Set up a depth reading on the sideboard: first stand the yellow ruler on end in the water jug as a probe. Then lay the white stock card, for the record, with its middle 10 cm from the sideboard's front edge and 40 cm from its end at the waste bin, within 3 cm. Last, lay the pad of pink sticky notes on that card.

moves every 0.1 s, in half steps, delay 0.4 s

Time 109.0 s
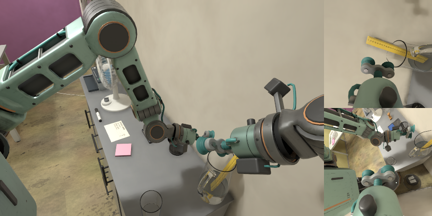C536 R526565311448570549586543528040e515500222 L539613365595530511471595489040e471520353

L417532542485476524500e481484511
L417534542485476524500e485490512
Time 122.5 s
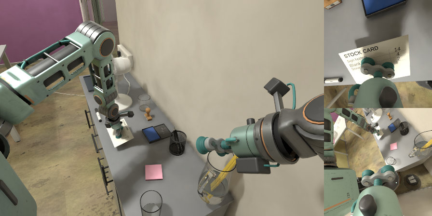C536 R526565311449570549586543528040e515499222 L452669425512596523499524403000e451542395

L526542453477500514500
L514552472484500510500
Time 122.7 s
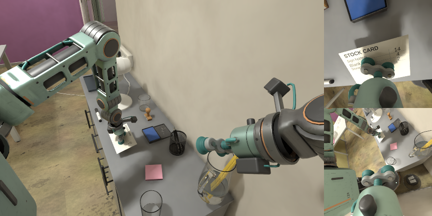C536 R526565311449570549586543528040e515500222 L457671415510598518498518402000e457543391

L506542487
L501526497
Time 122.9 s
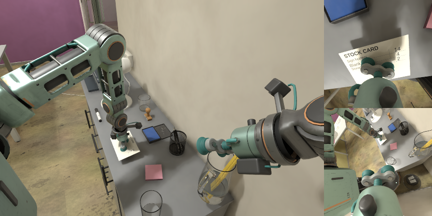C536 R527565311449570549586543528040e515500222 L461674407504600507497508400000e460545389

L500512500
L500502500500500500530
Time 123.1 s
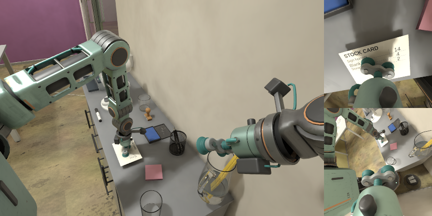C536 R526565311449570549586543528040e515500222 L463680404500600501496501400000e462550388

hold
hold
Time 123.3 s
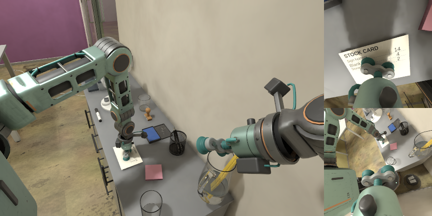C536 R526565311449570549586543528040e515500222 L463683403500600500496500400000e463553389

hold
hold
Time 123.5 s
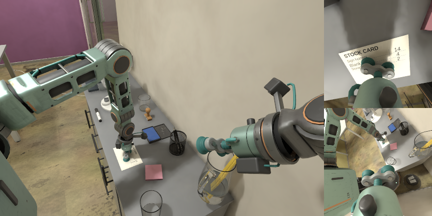C536 R526565311449570549586543528040e515500222 L463683403500600500496500400000e463554389

hold
hold
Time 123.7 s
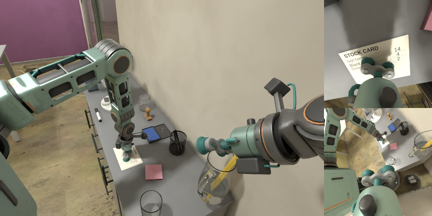C536 R526565311449570549586543528040e515500222 L463683403500600500496500400040e463554389

hold
hold
hold
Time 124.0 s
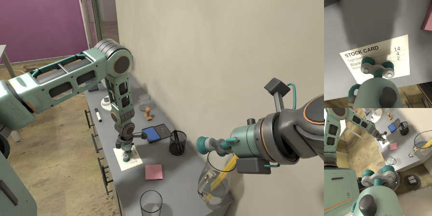C536 R526565311449570549586543528040e515500222 L463683403500600500496500400040e463554389

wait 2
L501476497499500498500
L504454494501504497500
L516448486507514491500
L529452475512524487500
L537458466514528485500
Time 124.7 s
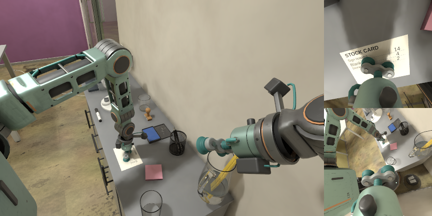C536 R527565311449570549586543528040e515500222 L463681403500600500496500400040e462552389

L546466461514530485500e523468458
L559474452514528485500e533478448
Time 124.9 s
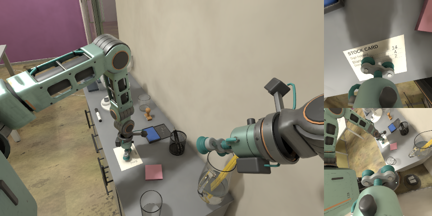C536 R526565312449570549586543528040e515500222 L464677402502600501494502400040e462546387

L571482441512526485500e539486442
L575492436509522488500
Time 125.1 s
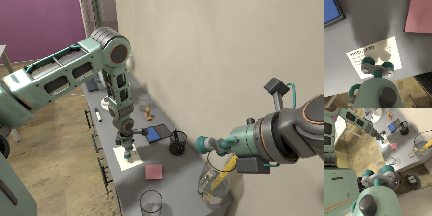C536 R526565311449570549586543528040e515500222 L469671398509599507482509402040e464541383

L573500436507516491500
L558504448506510494500
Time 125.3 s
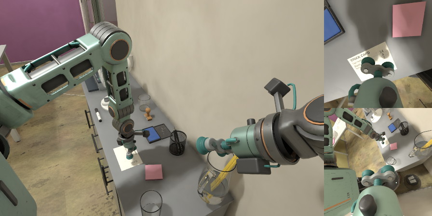C536 R526565311449570549586543528040e515500222 L475668393516598511472515405040e467538378

L541504465502506495500
L521502482
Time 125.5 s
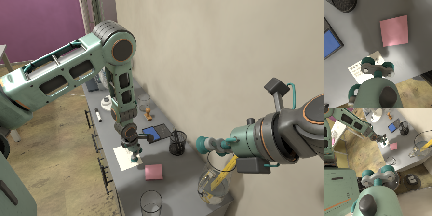C536 R526565311449570549586543528040e516499222 L483667386522597513464520409040e472538371

hold
hold
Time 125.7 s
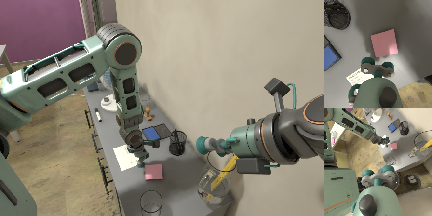C536 R526565311449570549586543528040e515499222 L489667381524596514462523411040e476538365

hold
L503510503498500507460
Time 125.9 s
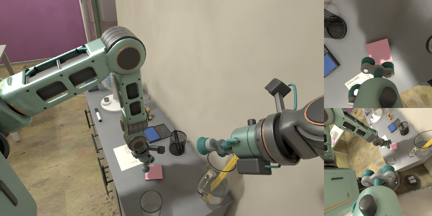C536 R527565311448570549586543528040e515499222 L493667377526596514460524411040e477539363

L508520504493500515500
L510526505488500519500
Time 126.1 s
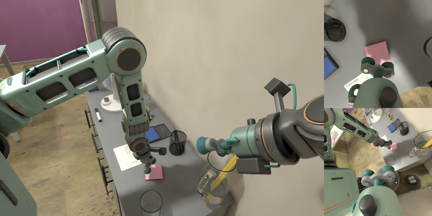C536 R526565311449570549586543528040e515499222 L493667377526596514460524411040e477539363

L512532509486500522500
L512536509487500524500
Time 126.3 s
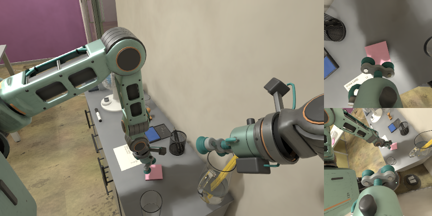C536 R526565311449570549586543528040e515499222 L493668378524596514460523411040e477539363

L511536507487500524500
L508536504491500516500
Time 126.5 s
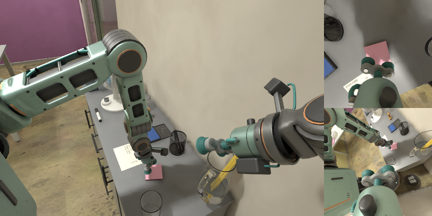C536 R526565311449570549586543528040e515499222 L494671378517598509458516410000e477542364

L504534501496500508500
L500522500
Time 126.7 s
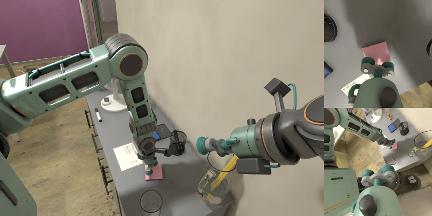C536 R526565311449570549586543528040e515499222 L495674379510599505458509410000e478546365

L500504500
L498490501
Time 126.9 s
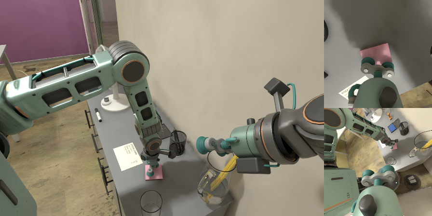C536 R526565311449570549586543528040e515499222 L497678380502600501457502410000e479551366

L497472503501500497500e499472490
L486458509507500491500
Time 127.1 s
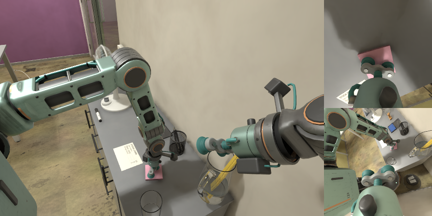C536 R526565311449570549586543528040e515499222 L497681380500600500457500410000e479553366

L476452515511500483500
L471456519512500481500
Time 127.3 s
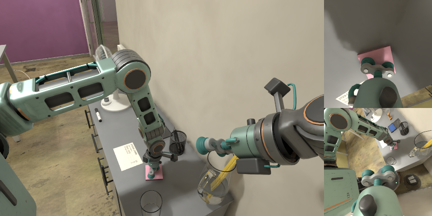C536 R526565311449570549586543528040e515499222 L497681379500600500457500410000e479552366

L471466521512500481500
L477476519511498483500
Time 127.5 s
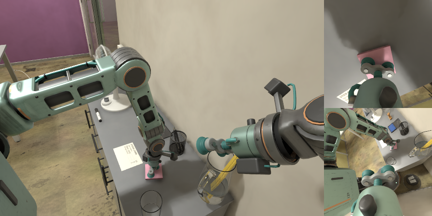C536 R527565312448570549586543528040e515500222 L496678380502600501457502410000e479548365

L485484512507500489500
L493492505504500494500
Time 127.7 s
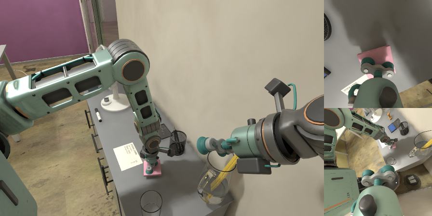C536 R527565311448570549586543528040e515500222 L493672382509599506457509410000e477542366

hold
hold
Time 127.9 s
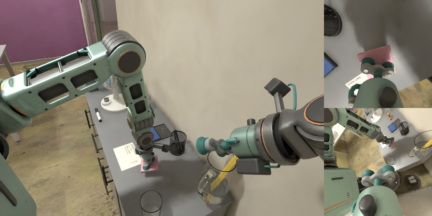C536 R526565311449570549586543528040e515500222 L490669384516598511459516410000e475539367

hold
hold
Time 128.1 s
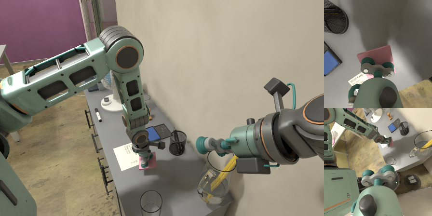C536 R526565311449570549586543528040e515500222 L489668385519597513459520411000e474539367

hold
hold
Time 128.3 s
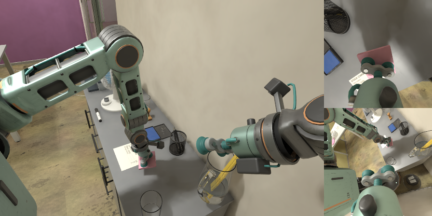C536 R526565311449570549586543528040e515500222 L489667385520597513460521411000e474539367

L499502503
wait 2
L500500500
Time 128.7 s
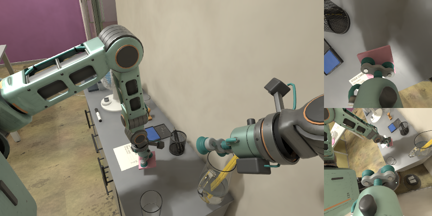C536 R526565311449570549586543528040e515500222 L489667385520597513460520411000e474539367

hold
L494500502500496500500
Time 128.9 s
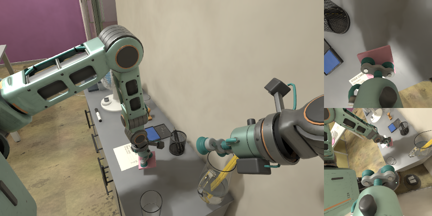C536 R526565311449570549586543528040e515500222 L489668385520597513460520411000e474539368

L484500510499488498500
L473500520499480496500
L461500526498472494500
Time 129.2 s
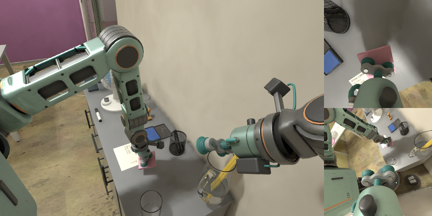C536 R526565311449570549586543528040e515500222 L489668385520597513460520411000e474539368

L448502533497466497500
L440508540492466503500
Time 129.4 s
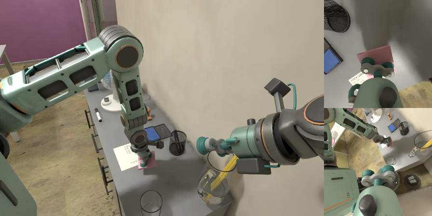C536 R527565311449570549586543528040e515500222 L486668387520597514465520408000e474539369

L435518544487472511500
L433526545481484519500
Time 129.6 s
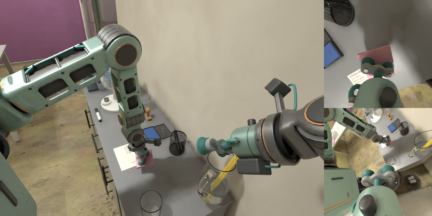C536 R526565311449570549586543528040e515500222 L483668389520597515473520406000e471539373

L442536539480492522500e480534539
L457546530481498519500e493550528
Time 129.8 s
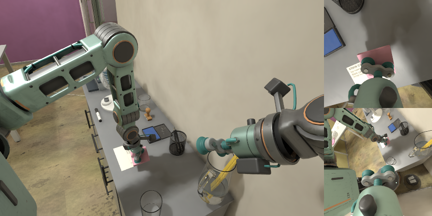C536 R526565311449570549586543528040e515500222 L476669393518597515486518403000e468539378

L472546518488500513500
L488538508496500506500
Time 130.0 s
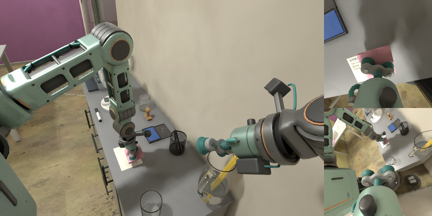C536 R526565311449570549586543528040e515500222 L467672399508599508492508401000e464541384

L498526501
L500510500500500500500
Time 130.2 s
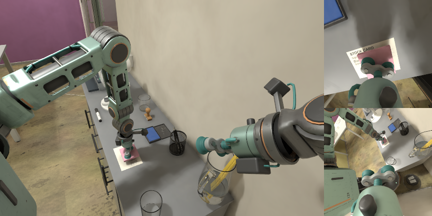C536 R526565311449570549586543528040e515499222 L464676402503600502492502400000e463547387

L499508498500500500530
hold
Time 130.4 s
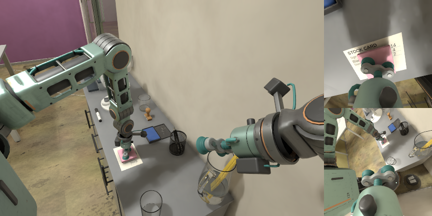C536 R526565311449570549586543528040e515499222 L462681403500600500492500400000e463551388

hold
hold
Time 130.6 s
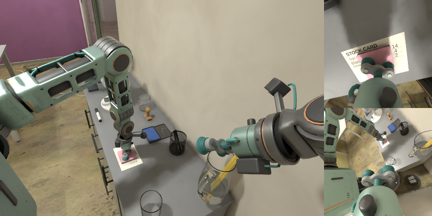C536 R526565311449570549586543528040e515499222 L463681403500600500492500400000e463552389

hold
hold
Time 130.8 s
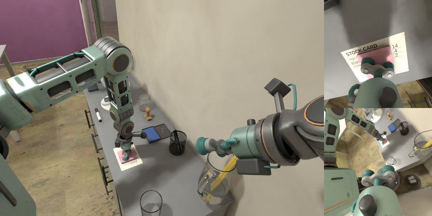C536 R526565311449570549586543528040e515499222 L463681403500600500492500400000e463552389

hold
hold
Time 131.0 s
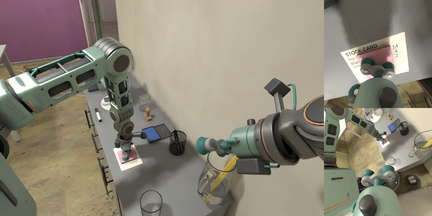C536 R526565311449570549586543528040e515500222 L462682403500600500492500400040e463553389

hold
L500478500
L500452500501500497500
L502428499508500493500
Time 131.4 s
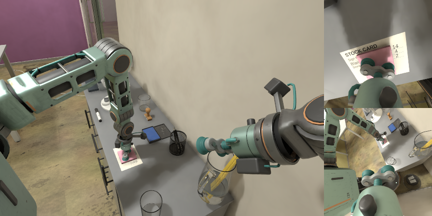C536 R526565311449570549586543528040e515499222 L462682403500600500492500400040e463553389

L500414500515500488500
L499410498520500485500
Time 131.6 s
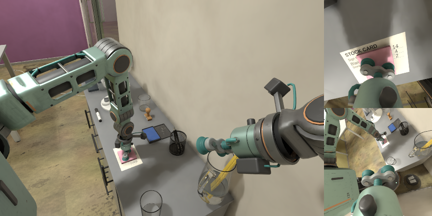C536 R526565311449570549586543528040e515500222 L462681403500600500492500400040e463551388

L499416498523500481500e486422467
L502434499522500484500e488442472
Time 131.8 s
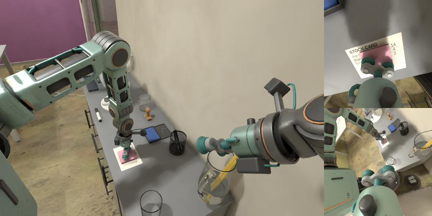C536 R527565312448570549586543528040e516500222 L463673403502600503492503400040e461543387

L503456501515500488500e488460483
L501478502506500494500
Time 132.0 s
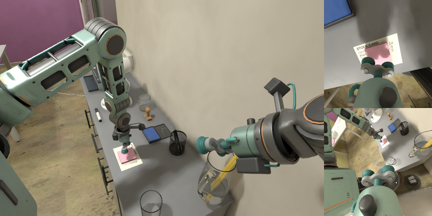C536 R526565311448570549586543528040e516500222 L462661403510599512493513401040e459533385

hold
L500500500
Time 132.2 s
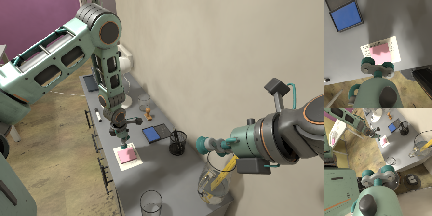C536 R526565311449570549586543528040e516499222 L462655403515597519494520402040e457527381

hold
hold
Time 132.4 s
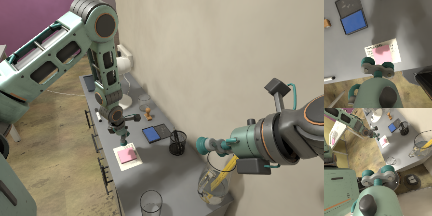C536 R526565311448570549586543528040e516500222 L462652403517596521495523403040e456524380

hold
hold
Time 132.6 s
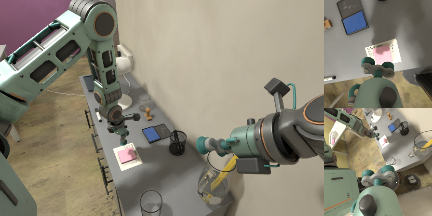C536 R526565311449570549586543528040e515500222 L462652403517596521495523403040e456524381

L502498499
hold
hold
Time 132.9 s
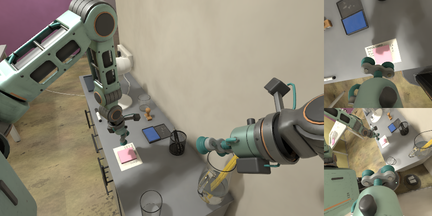C536 R526565311449570549586543528040e515500222 L462652403517596521495523403040e456524381

hold
hold
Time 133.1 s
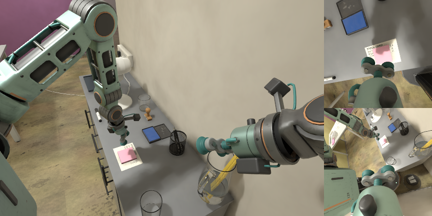C536 R526565311449570549586543528040e515500222 L463652403517596521495523403040e456524380

hold
hold
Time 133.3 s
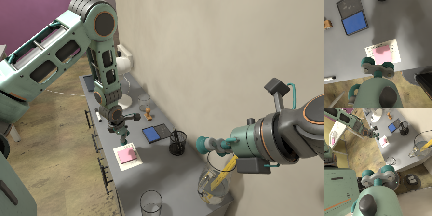C536 R526565311449570549586543528040e515500222 L463652403517596521495523403040e456524380

hold
hold
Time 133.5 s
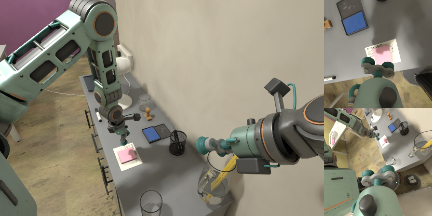C536 R526565311449570549586543528040e515500222 L463652403517596521495523403040e456524380

hold
hold
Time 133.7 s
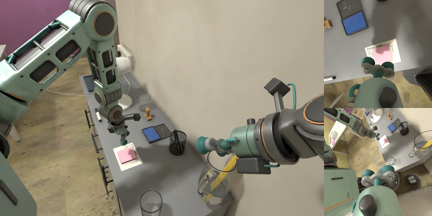C536 R526565311449570549586543528040e515500222 L463652403517596521495522403040e456524380

hold
hold
